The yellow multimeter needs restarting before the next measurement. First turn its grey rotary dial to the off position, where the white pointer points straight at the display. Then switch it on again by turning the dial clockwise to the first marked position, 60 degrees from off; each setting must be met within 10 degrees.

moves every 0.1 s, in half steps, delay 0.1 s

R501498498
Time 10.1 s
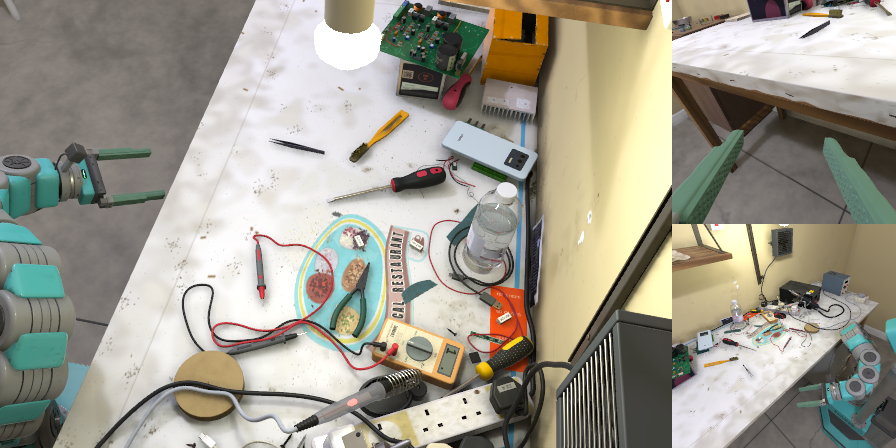C553 R421740457580538547538528412080e395698373

R498494499
R498482499e499482502
R500466500e499466502
R501452498e502458501
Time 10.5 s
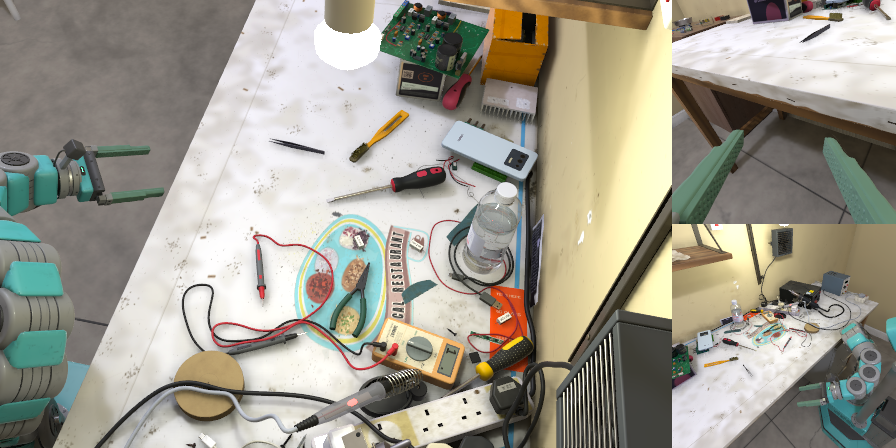C553 R421736457580538547538527412080e394694373

R499450497e503458499
R499452497e500456500
R500458500e499458502
R500460500e499460502
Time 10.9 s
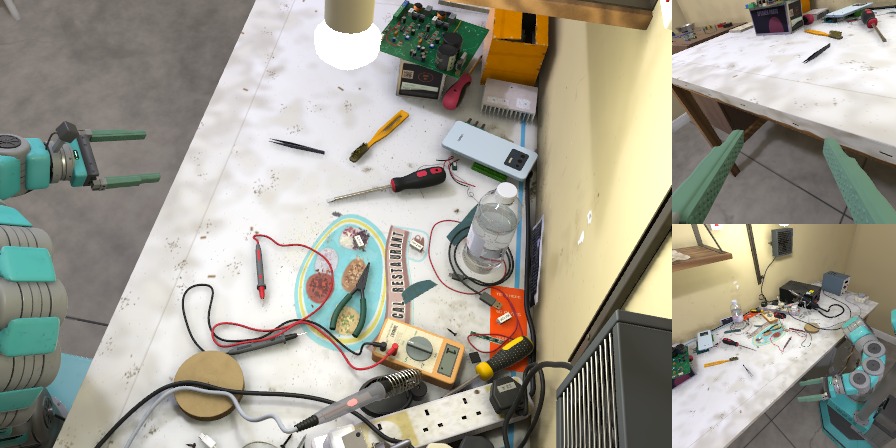C553 R421727457580538547538527412080e395687373

R501462498e499462502
R499468497e499464502
Re499476504
hold
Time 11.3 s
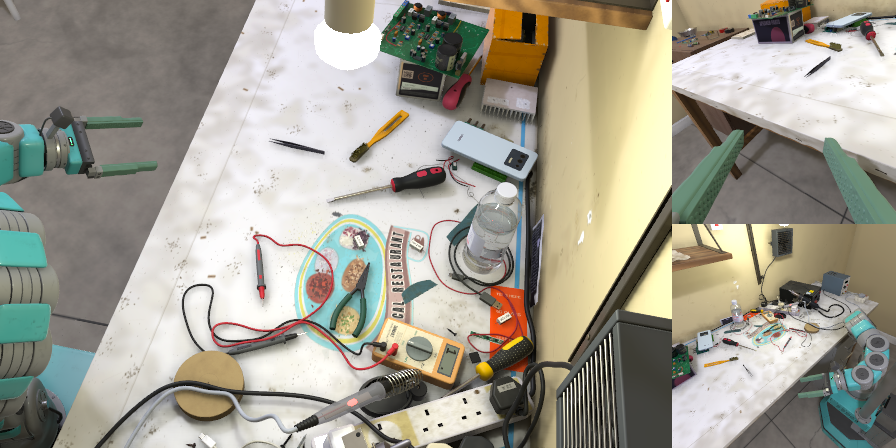C553 R421720457580538547538527412080e395677374

hold
hold
hold
R506494502499494497500
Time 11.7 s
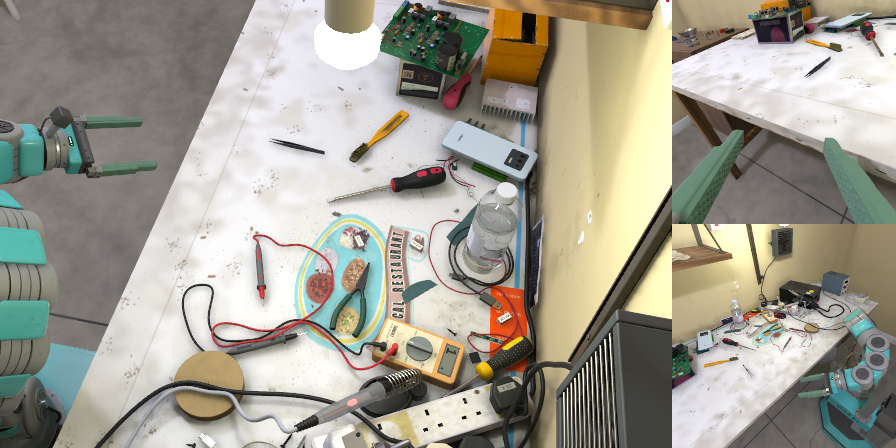C553 R421720457580538547538527412080e395677374

R512490503499488494500
R521488502498480492500
R525486505495474489500
R531482504492470487500
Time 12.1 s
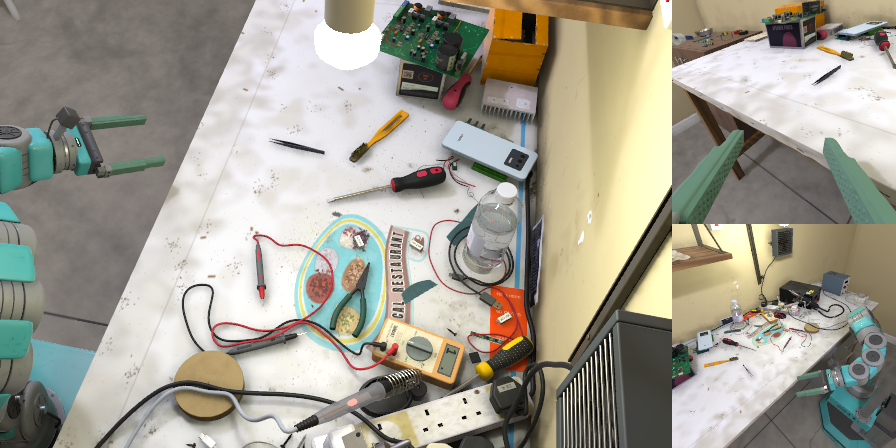C553 R425718458576534556551522417080e394676365

R534482504491466484500
R534480499489466480500
R536482498486466481500
R537482496485464483500
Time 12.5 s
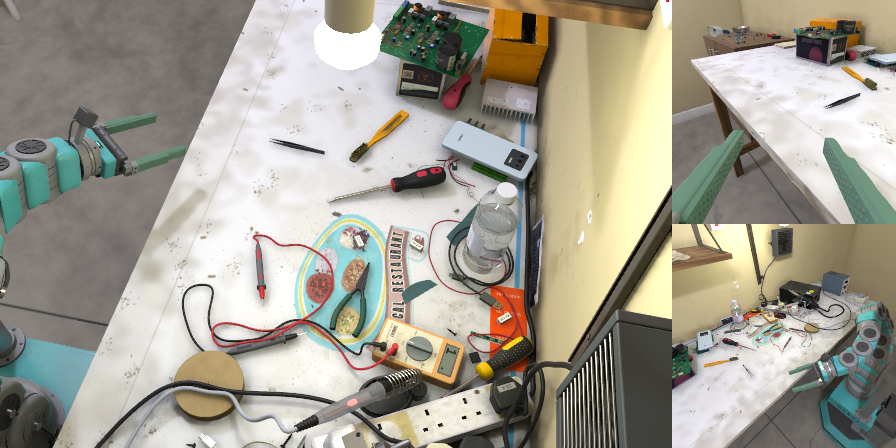C553 R433714459566530569571507430080e388672353

R538480490484464482500
R540476484480464479500
R540472481479464478500
R539474475474464478500
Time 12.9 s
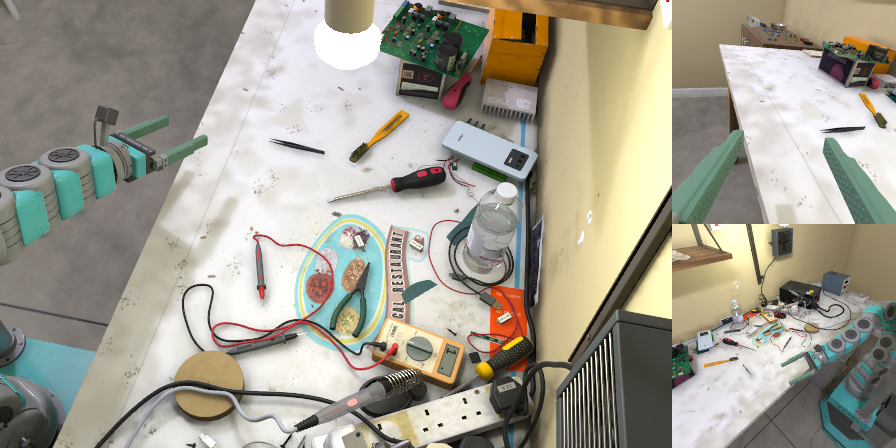C553 R441709456552533579585486450080e378665350

R537476470471466478500
R536476462467466477500e499472516
R540478452461464476500e513470516
R544480443456464475500
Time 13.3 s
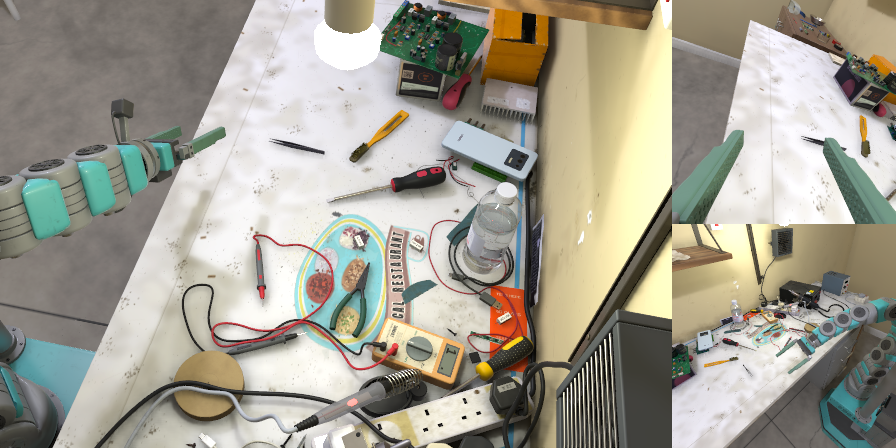C553 R449705449539546580590461478080e376658355

R544476438455468474500
R549474432453472473500
R551472428455474474500
R558466426455478474500
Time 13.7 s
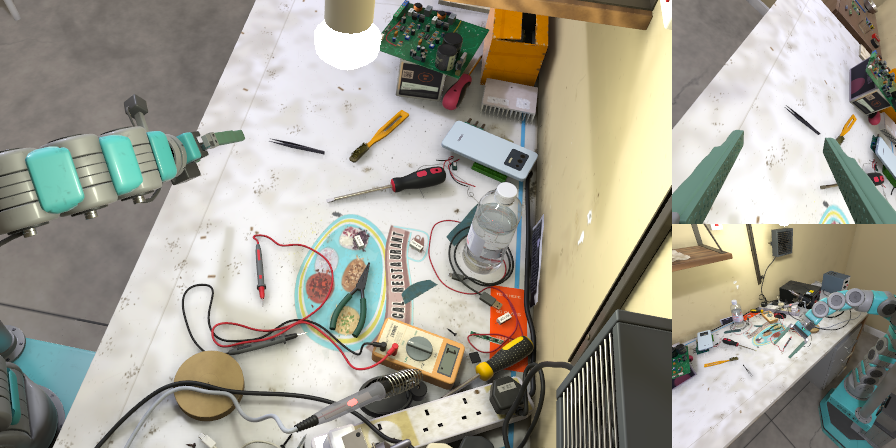C553 R459699435534565568581443514080e381652360

R562462426459482472500
R568462425461484471500
R570462422463486472500
R574466420463488472460
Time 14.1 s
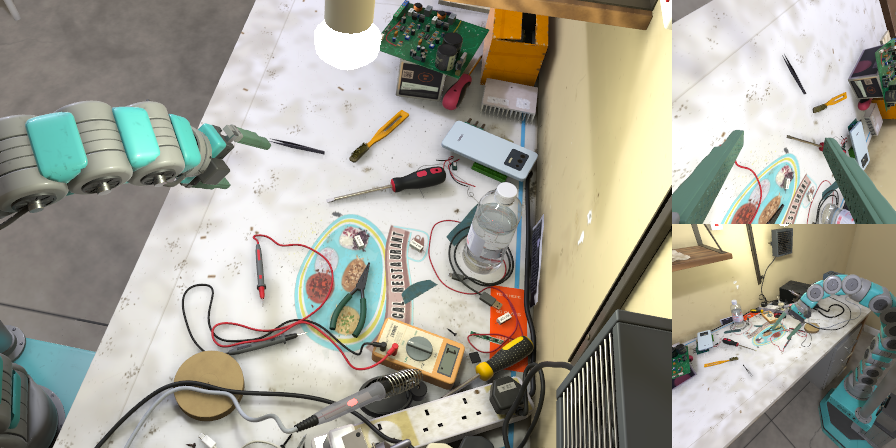C553 R473691418540576551566437542080e388648363

R577472419463490472460
R577482419464490475460
R581492417461490479460
R581506417459490482460
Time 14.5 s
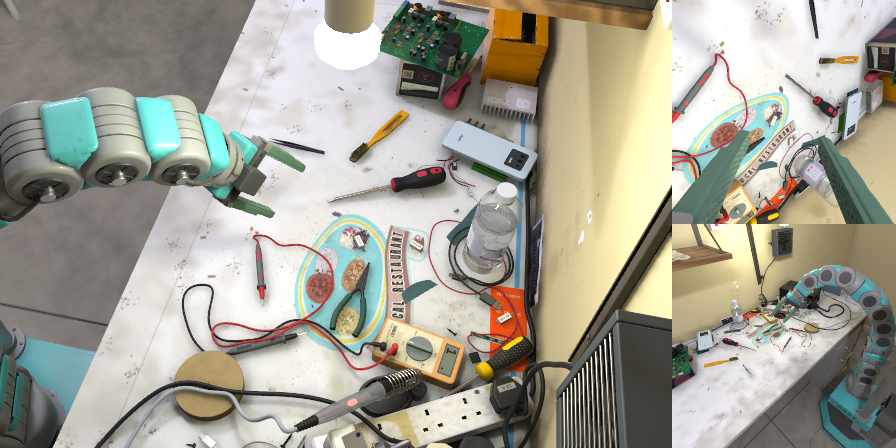C553 R488688403549580535552441561065e395648363

R580516419458492483460
R579530420456492490465
R575538423457492492500
R571544428459494496500
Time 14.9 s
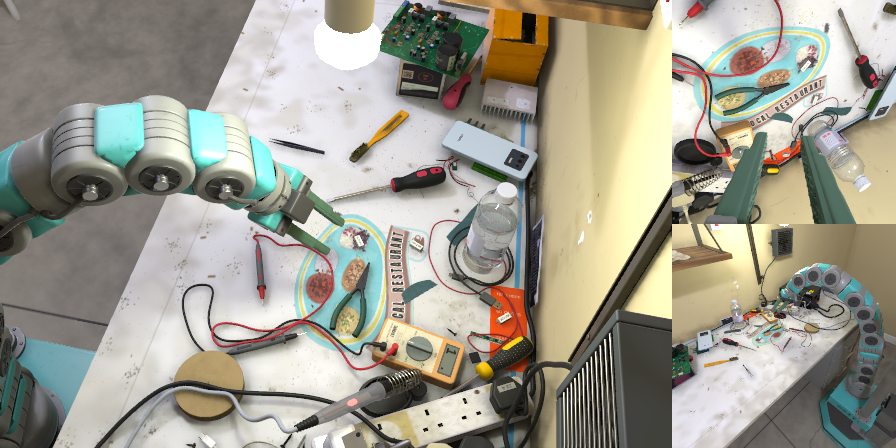C553 R508694384555583511542462583024e411652367

R566548431460496499500
R559546439464496500500
R554544445468496500500
R547538452473496501500
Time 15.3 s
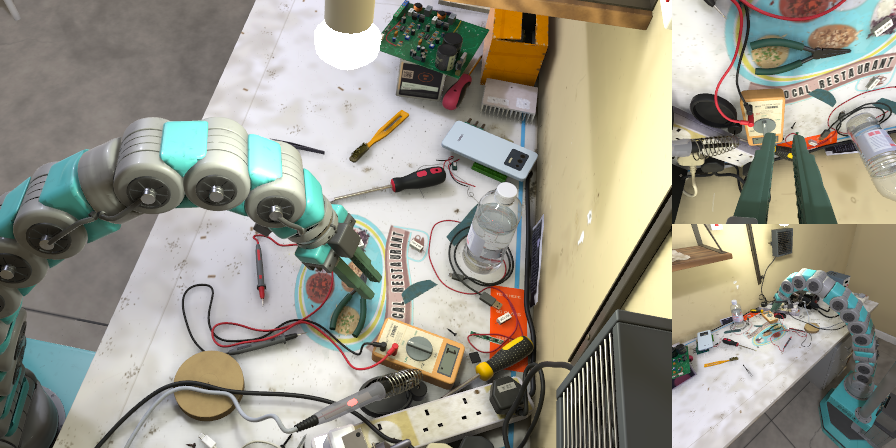C553 R521705371553584490539486591016e424658370

R539530461478498500500
R531524468483498500500
R524518475487498498500
R515510486492500497500
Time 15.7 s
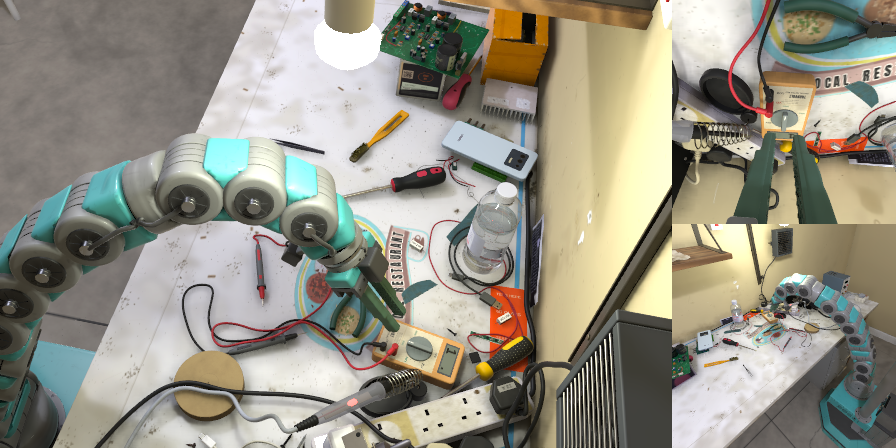C553 R529711364553583480537498593016e431663371

R505502493
R499498497
R497496498500500500500
hold
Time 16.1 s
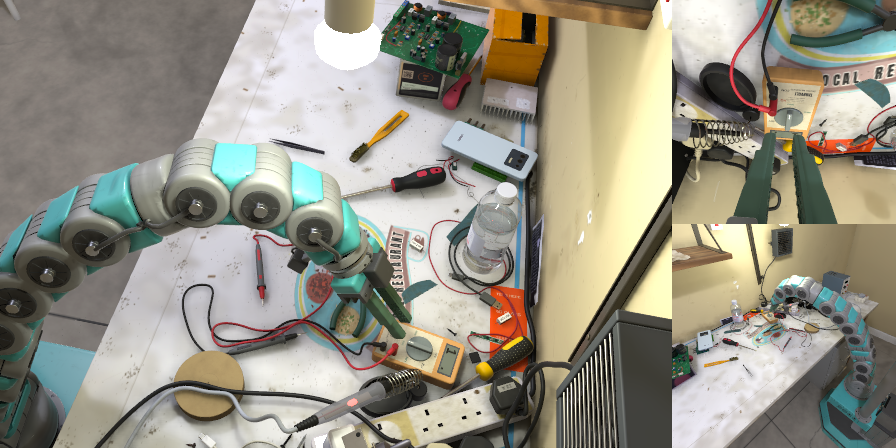C553 R529711363553582479537499593016e432663372

R504506501
R516522499
R522532496
R521532495500498500500
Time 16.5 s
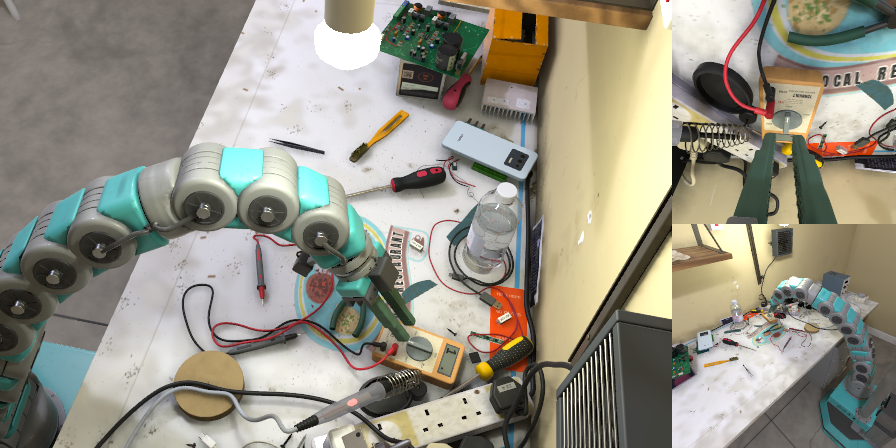C553 R532715363553582479537500593016e434665372

R518528495
R515524496
R512518496
R508512496
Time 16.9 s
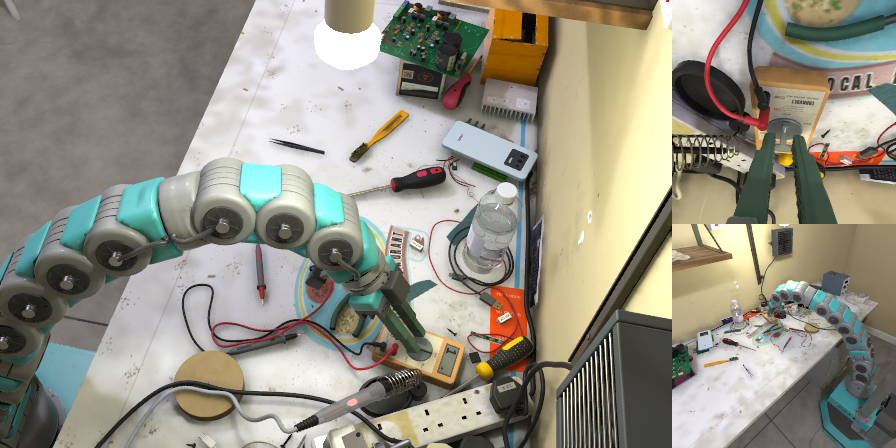C553 R536721362553582479537500593016e438668371

R503508495500500500492
R499504497
hold
hold
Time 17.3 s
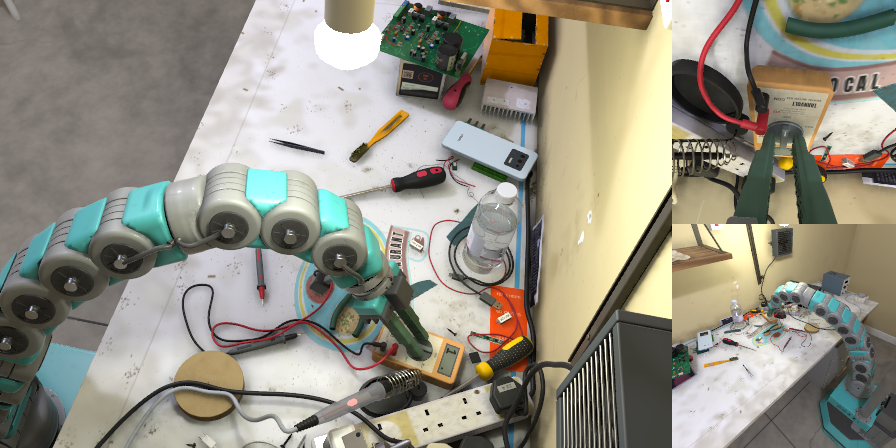C553 R537723362553582479537500593015e439669371

hold
R498498499500500500497
hold
hold
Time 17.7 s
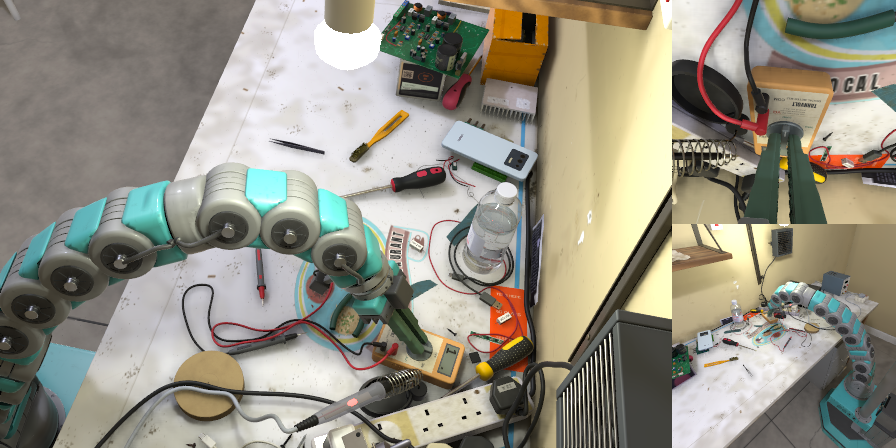C553 R537723362553582479537500593007e439669371

R498500499500496500500
R498502499500484500500
R498504499500470500500
R498504499500454500500
R498504499499442502500
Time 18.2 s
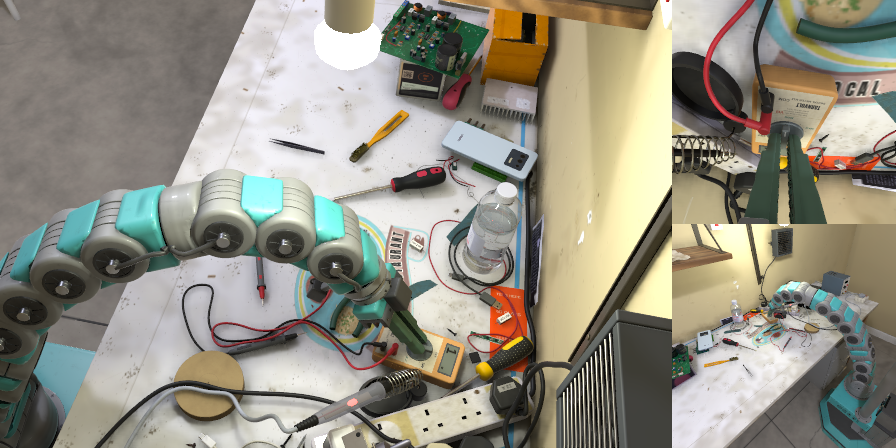C553 R537723362557581488521500598007e436667364

R497504501499434502500
R497504501493432503500
R498504499481434504500
R498504499468438507500
